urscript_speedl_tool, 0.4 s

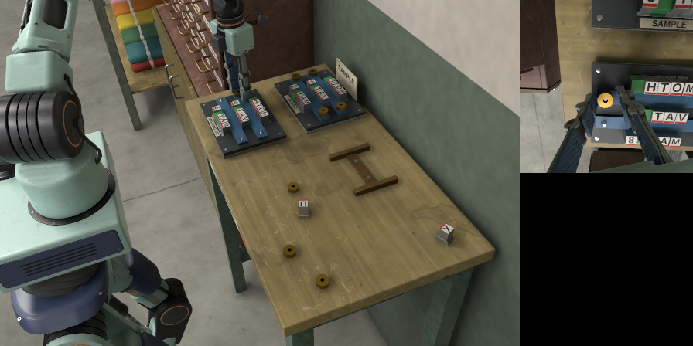R -118 712 1099, -1 100 0, 60 1 -80, 35. Base. Camera 1622, -6 68 73, 100 9 0

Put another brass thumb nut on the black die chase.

speedl(in_tool([-0.001, 0.000, -0.025, 0.00, 0.00, 0.00]), a=5)
rq_move(191)
set_base([0.000, 0.000, 0.000])
